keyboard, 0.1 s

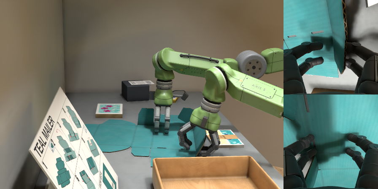R 85 502 1417, -2 100 0, -8 0 -100, 69, tips 19 -43 146, 18 43 144, -18 42 145, -18 -43 144. L 178 501 1187, -25 97 8, 92 26 -29, 30, tips 19 23 130, 18 -23 131, -18 -23 131, -18 23 131. Base. Camera 517, 0 26 97, 100 -2 0

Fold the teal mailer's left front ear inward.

R> z2 L> a5 r3 w5 e8
